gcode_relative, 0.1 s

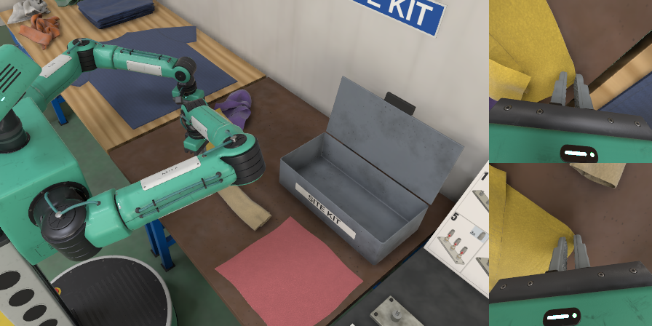R 538 -21 14, -1 0 -100, -91 -41 1, 12. L 642 199 14, 1 -1 -100, -49 87 -1, 13. Base. Camera 48 -903 1012, 42 56 -71, 78 -62 -2

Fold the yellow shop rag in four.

T1 G91 G1 X1.0 Y0.4 Z0.4 A0.0 B0.0 C0.0 S5.8
T2 G91 G1 X0.1 Y-1.2 Z0.0 A0.2 B0.1 C0.0 S6.7
